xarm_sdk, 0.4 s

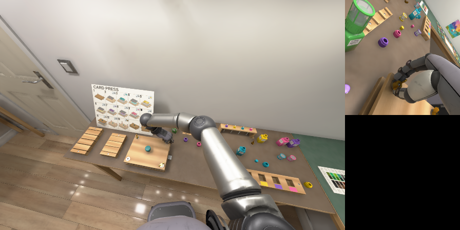R 474 -5 866, 0 -1 -100, -40 -92 1, 11, tips 5 27 103, 19 48 104, 6 54 106, -8 36 48. Base. Head -5 49. Camera 131 -7 1492, 66 -6 -75, -9 -100 0
arm.set_servo_cartesian([474.1, -5.4, 866.1, 179.6, 0.0, -23.8])
arm.set_gripper_position(118)
arm.move_thumb(5.4, 27.2, 103.3)
arm.move_index(19.1, 48.4, 103.6)
arm.move_middle(6.3, 53.6, 105.6)
arm.move_ring(-8.4, 35.8, 47.6)
base.move(0.0, 0.0, 0.0)
head.move(-5.0, 48.7)

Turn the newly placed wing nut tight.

arm.set_servo_cartesian([471.4, -6.5, 866.3, 179.5, 0.0, -47.7])
arm.set_gripper_position(0)
arm.move_thumb(12.6, 35.2, 102.3)
arm.move_middle(5.4, 47.5, 103.6)
arm.move_ring(-8.4, 36.6, 46.8)
base.move(-0.2, 0.0, 0.0)
